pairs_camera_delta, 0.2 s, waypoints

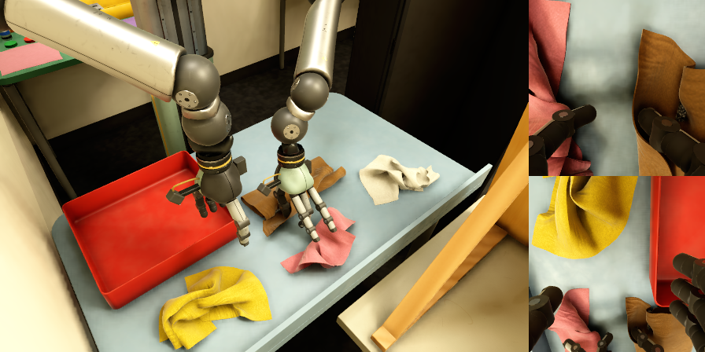R -74 90 724, 7 76 65, -60 -49 63, 95, tips 0 -57 145, 23 55 147, 0 55 147, -23 55 147. L 71 97 865, 8 86 50, -60 -35 72, 36, tips 0 28 145, 23 -98 133, 0 -26 146, -23 -103 129. Base. Camera 714, -2 -71 -70

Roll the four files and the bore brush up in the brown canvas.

R: position x=+0 y=-1 z=+0 rotation rx=+0.6 ry=-0.4 rz=+0.4 grip=+2 thumb thumb_x=+0 thumb_y=+0 thumb_z=+0 index index_x=+0 index_y=+0 index_z=+0 middle middle_x=+0 middle_y=+0 middle_z=+0 ring ring_x=+0 ring_y=+0 ring_z=+0 | L: position x=+25 y=-16 z=+15 rotation rx=+0.0 ry=+0.0 rz=+0.1 grip=+1 thumb thumb_x=+0 thumb_y=+0 thumb_z=+0 index index_x=+0 index_y=-2 index_z=-2 middle middle_x=+0 middle_y=+0 middle_z=+0 ring ring_x=+0 ring_y=+1 ring_z=+1 | base forward=+0 left=+0 turn_left=+0.0
